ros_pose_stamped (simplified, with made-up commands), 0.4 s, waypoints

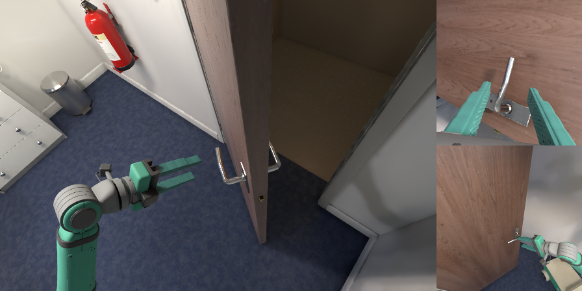R 136 648 1081, 71 43 -56, 49 26 83, 58. Camera 281 377 1655, -10 50 -86, 98 -9 -17
pose: {position: {x: 0.1363, y: 0.6479, z: 1.0813}, orientation: {x: 0.445, y: 0.762, z: 0.413, w: 0.226}}
gripper: {position: 0.0581}

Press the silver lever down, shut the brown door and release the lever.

pose: {position: {x: 0.1552, y: 0.6704, z: 1.0570}, orientation: {x: 0.484, y: 0.730, z: 0.438, w: 0.201}}
